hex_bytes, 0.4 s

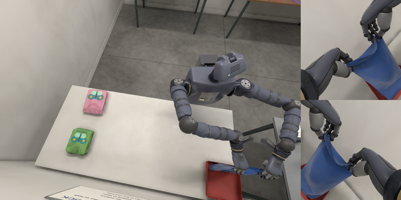R 536 944 -28, 2 92 -40, 20 -40 -90, 0, tips 16 44 123, 21 57 125, 4 57 125, -13 53 122, -27 55 110. L 673 945 -51, -16 92 -37, 49 40 78, 0, tips 16 -43 122, 21 -57 125, 4 -58 124, -12 -55 122, -28 -56 109. Base. Camera 1298, 0 91 42, 100 -1 0

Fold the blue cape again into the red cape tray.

7C38469287C07EF7FBFFF8008008008008008008008008008008008008008008007C67BA9308387E6809FFF800800800800800800800800800800800800800800800800800800
